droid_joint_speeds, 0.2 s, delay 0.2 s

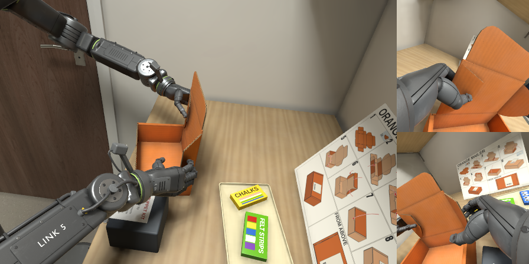R joints 7 47 -45 113 -18 -19 135, 477 -99 992, 32 87 -37, 94 -34 0, 50, tips 13 6 105, 18 69 105, 3 68 105, -10 69 102, -23 71 92. L joints 29 43 -52 90 108 -14 15, 550 92 994, 4 -93 -37, -100 -5 1, 3, tips 14 -23 103, 18 -39 104, 4 -38 104, -10 -40 101, -22 -41 90. Torso joints 864. Base. Camera 394 -565 1442, 21 77 -60, 97 -21 7

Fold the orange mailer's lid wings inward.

[0.21, 0.00, -0.17, -0.10, 0.13, 0.09, -0.05, 0.24, 0.000, 0.000, 0.000, 0.000, 0.000, 0.000, 0.000, 0.000, 0.000, 0.000, 0.000, 0.000, 0.000, 0.000, 0.000, -0.06, -0.05, 0.14, -0.05, 0.10, -0.16, -0.18, 0.99, 0.000, 0.000, 0.000, 0.000, 0.000, 0.000, 0.000, 0.000, 0.000, 0.000, 0.000, 0.000, 0.000, 0.000, 0.000, 0.000, 0.000, 0.000, 0.00]
